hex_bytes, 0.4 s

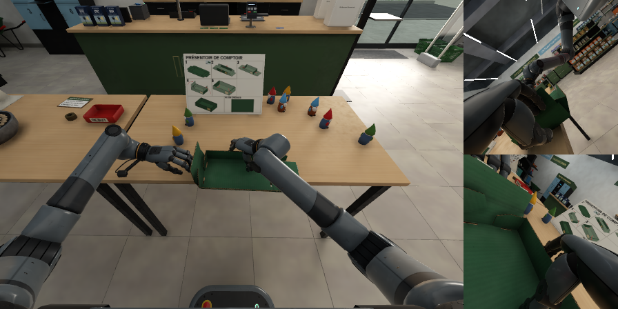R 34 556 479, -12 98 17, -62 -21 76, 96, tips 20 -11 121, 28 95 126, 6 107 125, -18 107 121. L -178 519 392, 60 80 -1, -80 60 7, 36, tips 17 -21 124, 26 -73 125, 6 -73 125, -15 -73 121. Base. Head 0 48. Camera 1343, 0 74 67, 100 0 0

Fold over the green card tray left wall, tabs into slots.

8008008008008008002747E17FF7F98008008008008008008008008007D665B91F9297FB7B39FE8008008008008008008007FE7ED800800800800800800800800
